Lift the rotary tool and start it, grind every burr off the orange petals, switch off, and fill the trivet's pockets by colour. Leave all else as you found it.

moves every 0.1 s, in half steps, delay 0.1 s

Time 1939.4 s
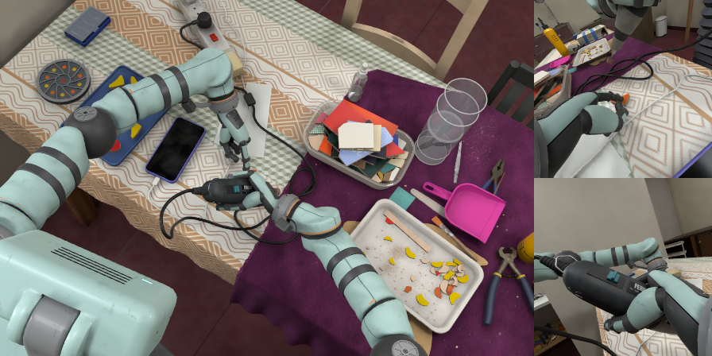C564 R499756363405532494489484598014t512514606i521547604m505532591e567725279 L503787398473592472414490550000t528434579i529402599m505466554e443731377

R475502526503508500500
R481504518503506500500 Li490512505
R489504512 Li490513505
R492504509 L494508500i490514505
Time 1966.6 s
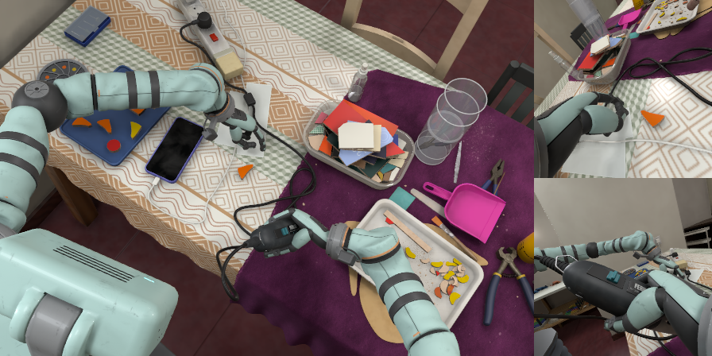C564 R521750337411534469464491593014t512514606i521547604m505532591e578710263 L508781400486596474403481482000t528434579i524408602m505466554e423724384

L477498498485558497500
L479498497487556498500
L480498496487554498500
L483498496489542499500
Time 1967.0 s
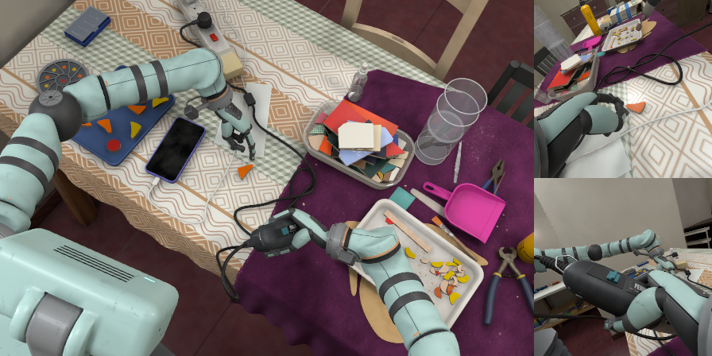C564 R522750337411534469464491593014t512514606i521547604m505532591e578710263 L504781400478593471404484521000t528434579i524408602m505466554e429727383

L489498496494528500500
L492498496498516501500
hold
L497494497500500500500
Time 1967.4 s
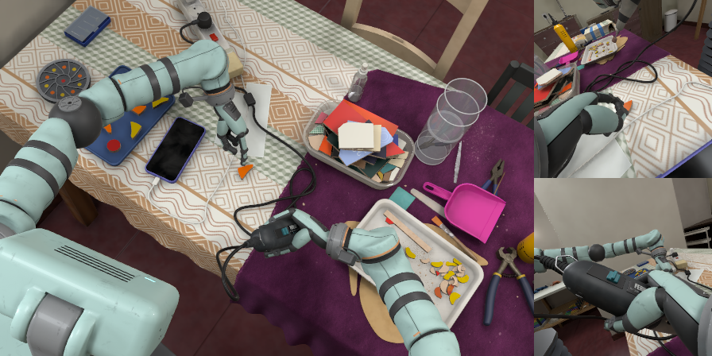C564 R522750337411534469464490593014t512514606i521547604m505532591e578710263 L501782400472592472411486544000t528434579i524408602m505466554e436728381

hold
hold
hold
hold
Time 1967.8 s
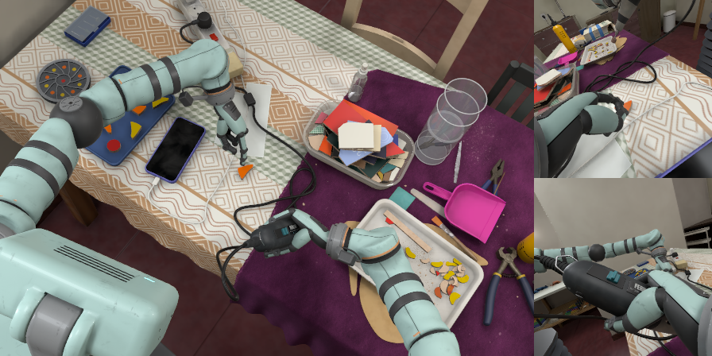C564 R522750337411534469464491593014t512514606i521547604m505532591e578710263 L501781400472592472411486544000t528434579i524408602m505466554e436728381

hold
hold
hold
hold
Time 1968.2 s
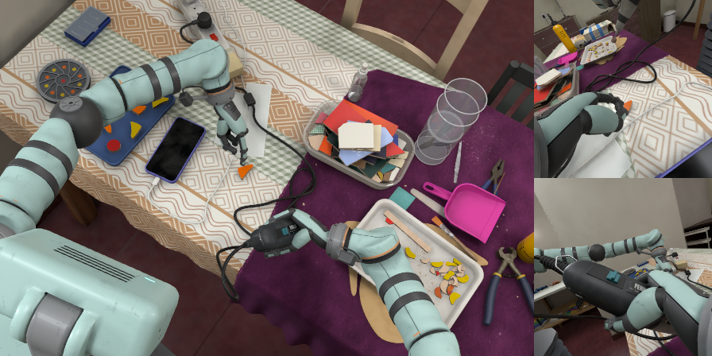C564 R522750337411534469464491593014t512514606i521547604m505532591e578710263 L501781400472592472411486544000t528434579i524408602m505466554e436728381

hold
hold
hold
hold
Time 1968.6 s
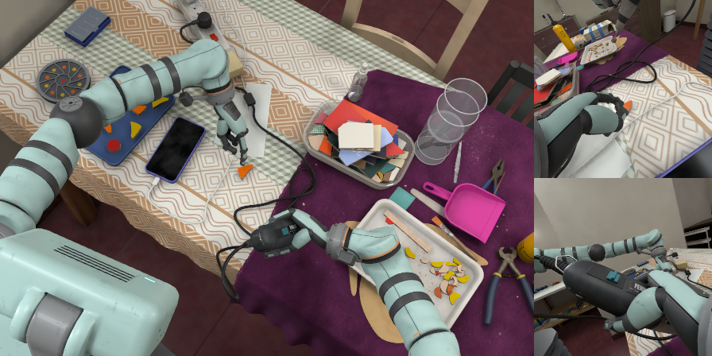C564 R522750337411534469464491593014t512514606i521547604m505532591e578710263 L501781400472592472411486544000t528434579i524408602m505466554e436728381

hold
hold
hold
hold
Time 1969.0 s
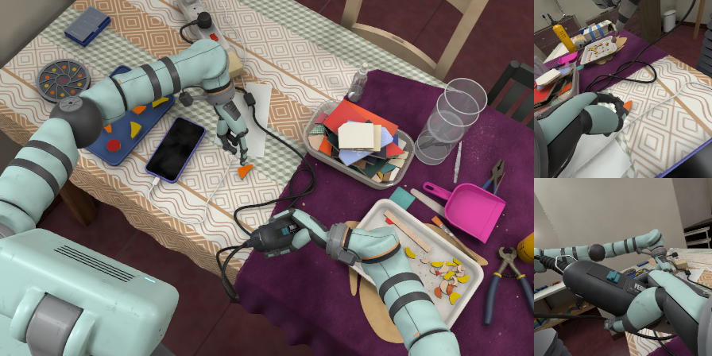C564 R522750337411534469464491593014t512514606i521547604m505532591e578710263 L501781400472592472411486544000t528434579i524408602m505466554e436728381

L496496495
R494496502502502499500 L498504494
R489498509 L499512493500498500500
R483500520503502500500 L496516493
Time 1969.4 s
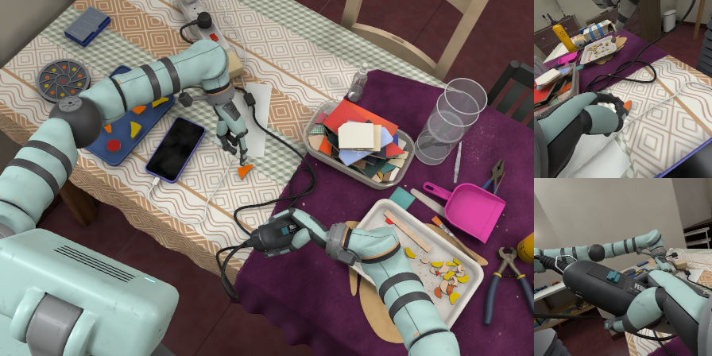C564 R521750337411534470464490593014t512514606i521547604m505532591e578711263 L501783400472592472411486543000t528434579i524408602m505466554e436729380

R475502529503504500500 L498518494
R472504535503506500500 L499516496
R472504535504506502500 L497510497
R472504535504506502500 L496512495
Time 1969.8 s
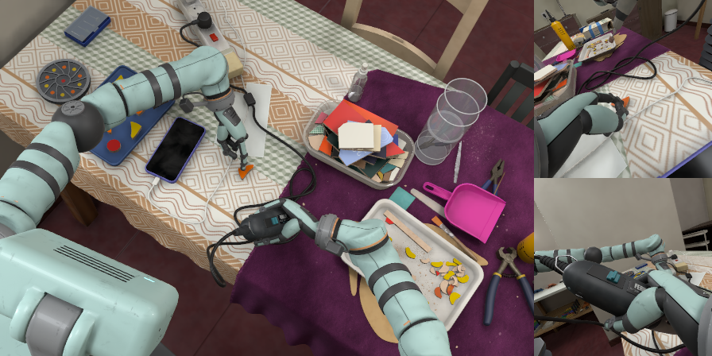C564 R516751344410534472467488594014t512514606i521547604m505533591e575714269 L501786399473592471411487543000t528434579i526405601m505466554e437731380

R471504537503506500500 L496514495
R471504537501506502500 L496512495503500503500i496504502
R473504536501506502500 Li496505502
R473504536504506502500
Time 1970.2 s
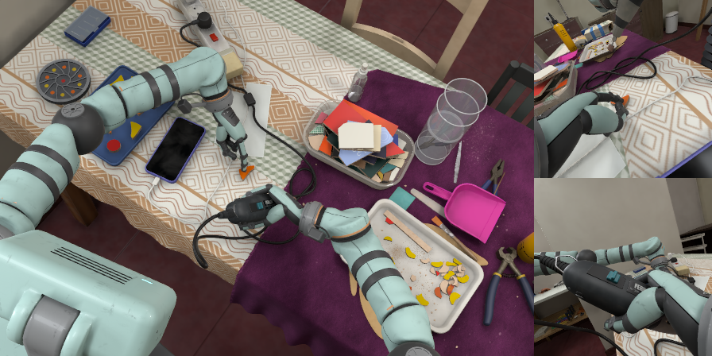C564 R510753352409533476470486594014t512514606i521547604m505533591e572717275 L501787399475592470410489543000t528434579i527404600m505466554e437731379

R473504536504508502500 Li495506503
R473504536503508500500 Li495507503
R473504536503506500500 Li494508503
R473502533504506502500
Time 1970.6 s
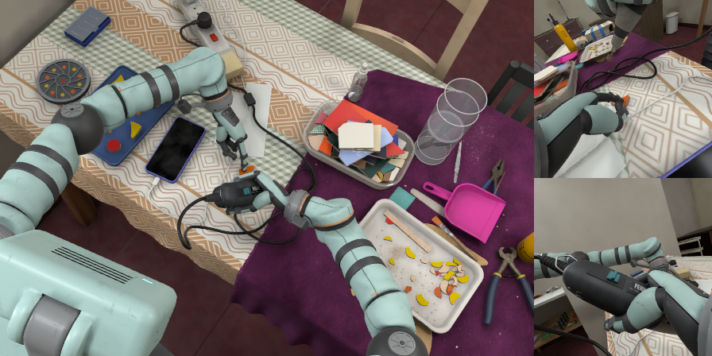C564 R504755360407532481474483595014t512514606i521547604m505533591e567721281 L501787399475592470410489543000t528434579i527404600m505466554e437731379

R476502531 Li493509503
R481504524502504499500
R486504514502504499500 Li493509503
R489504509 Li492509503
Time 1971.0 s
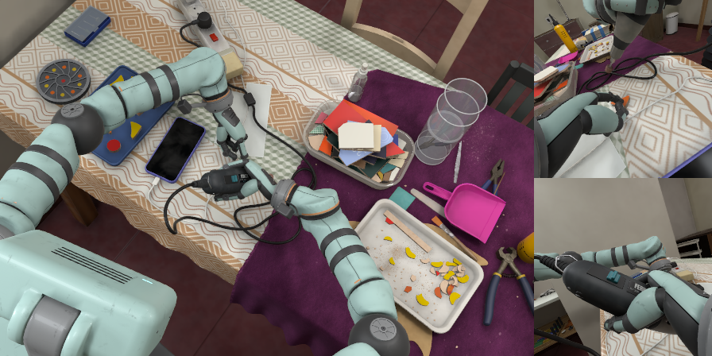C564 R499757367406531484477482596014t512514606i521547604m505533591e561725286 L501787399475592470410490543000t528434579i527405600m505466554e437731379

R492504506
R491506505 L496512498
R493506504 Li492510504
R494506505
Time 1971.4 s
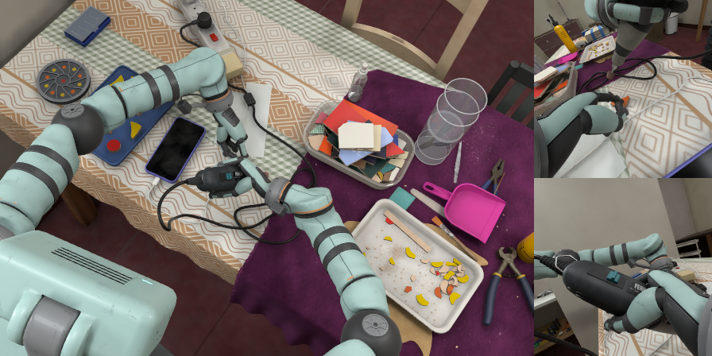C564 R496759369406531485478481596014t512514606i521547604m505533591e559726288 L501787399475592470410490543000t528434579i526405600m505466554e437731379

R492506506 Li491511504
R492506506 Li491512504
R494504505 Li491513504
R493504504 Li490513504
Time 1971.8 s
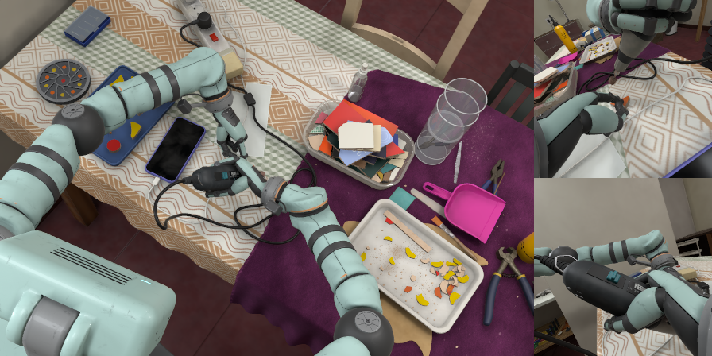C564 R495761370406531485478481596014t512514606i521547604m505532591e557728289 L501787399475592470410490543000t528434579i526405601m505466554e437731379

R491506505 Li490513504
R492506506 Li490514504
R494504505
R495502504
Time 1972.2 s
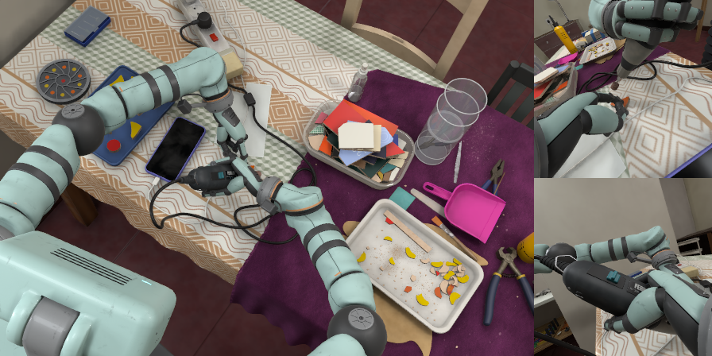C564 R493763372406531485478481596014t512514606i521547604m505533591e554730291 L501786399476592470410490543000t528434579i525406601m505466554e437731379

Li490515504
hold
R500496500
Li490515504
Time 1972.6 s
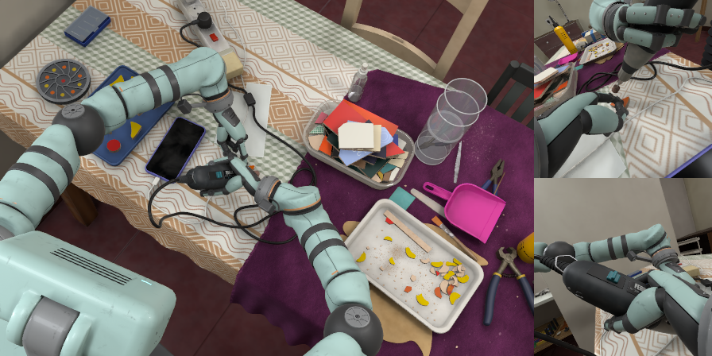C564 R492764372406531485478481596014t512514606i521547604m505532591e554730291 L501786399476592470410490543000t528434579i525406601m505466554e437731379

Li490516504
hold
hold
hold
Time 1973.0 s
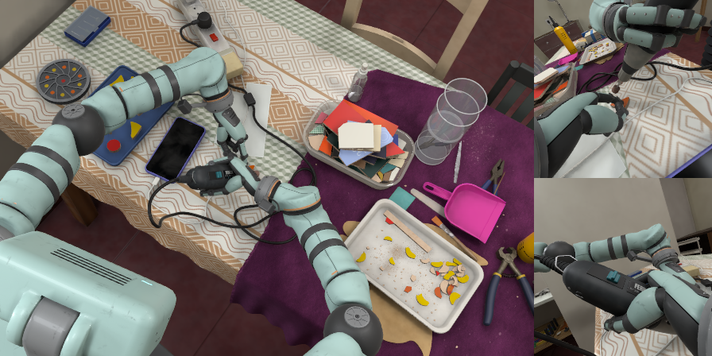C564 R492764372406531485478481596014t512514606i521547604m505532591e554730291 L502786399476592470410490543000t528434579i525406602m505466554e437731379

R501496502 Li490516503
Li490517503
hold
L493514501
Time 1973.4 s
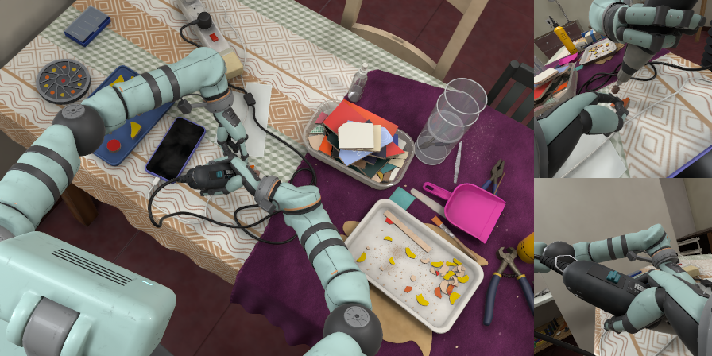C564 R492764372406531485478481596014t512514606i521547604m505532591e554730291 L502786399476592470410491543000t528434579i524407601m505466554e437731379

Li491517504
Li491517504
hold
R500500503
